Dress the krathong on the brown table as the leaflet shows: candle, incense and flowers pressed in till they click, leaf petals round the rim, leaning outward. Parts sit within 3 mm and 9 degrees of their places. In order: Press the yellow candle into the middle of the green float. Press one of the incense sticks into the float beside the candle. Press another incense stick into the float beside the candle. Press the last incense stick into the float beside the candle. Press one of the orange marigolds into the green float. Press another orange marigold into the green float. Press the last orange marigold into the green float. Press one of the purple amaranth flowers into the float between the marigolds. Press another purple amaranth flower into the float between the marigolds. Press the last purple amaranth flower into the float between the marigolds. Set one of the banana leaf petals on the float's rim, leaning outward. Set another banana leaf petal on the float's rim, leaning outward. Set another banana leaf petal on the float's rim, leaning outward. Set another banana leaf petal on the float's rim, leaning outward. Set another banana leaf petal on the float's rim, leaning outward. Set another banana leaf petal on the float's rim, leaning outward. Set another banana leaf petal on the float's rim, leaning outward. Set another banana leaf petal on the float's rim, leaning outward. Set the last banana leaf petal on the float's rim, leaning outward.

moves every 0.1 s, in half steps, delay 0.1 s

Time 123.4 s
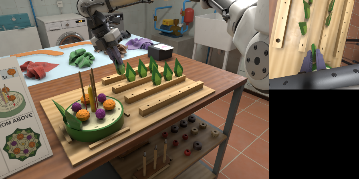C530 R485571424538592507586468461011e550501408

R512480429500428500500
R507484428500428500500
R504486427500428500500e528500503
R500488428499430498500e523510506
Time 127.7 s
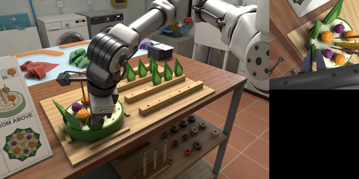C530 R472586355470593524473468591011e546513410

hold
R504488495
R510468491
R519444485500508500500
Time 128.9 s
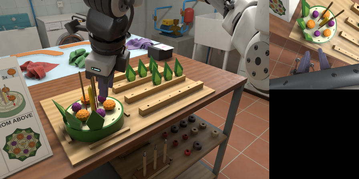C530 R484558352486594531531475592023e548497406

R533468528493570504500
R530476533496570505500
R527482537496570505500
R524486539497570507500
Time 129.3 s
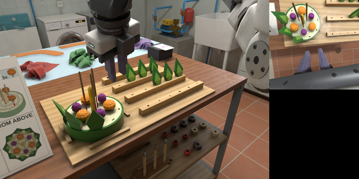C530 R491551358498595531573480565023e555491404

R522490543497570507500
R519492545500570507500
R517494547500570507500e529516507
R515498548502570506500e525524512
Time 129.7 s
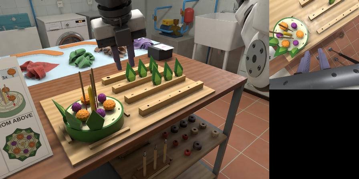C530 R496549366508596528597485521023e564488403

R514500549503570508500
R514500549504570507500
R511500548504570507500
R507502550504570507500
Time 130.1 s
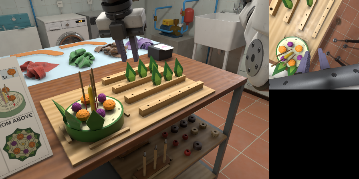C530 R499549376516596523595491471023e570490404

R507504550506570506500e517504500
R507504550508570504500e511520509
R507504550508568504500e509514506
R506504552508568502500
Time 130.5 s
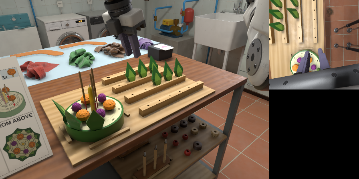C530 R501549387523596517569496427023e574490404

R505504550508570502500
R503506551510570501500
R503506551510570501500
R501506552509570499500
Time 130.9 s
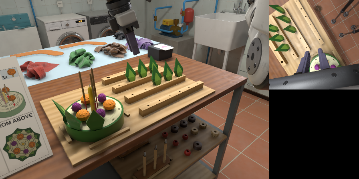C530 R502550397528596509525502403023e575489403

R501506552508570497500
R501508552508568497500e492526513
R501508552508568497500e494534516
R500510553507568496500
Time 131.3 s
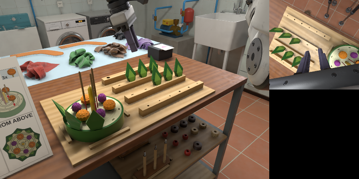C530 R502551408532595500475508404023e573489404

R499508552506570494500
R497510553506570494500
R497512553504570492500
R497512553504568492500
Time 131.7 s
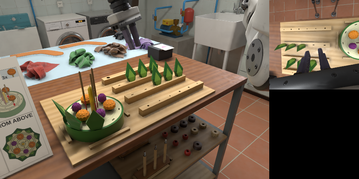C530 R502553419532594487432514428023e570493405

R495512554503568493500
R494514555502568492500
R494516555500570493500
R494518555500568493500e474518508
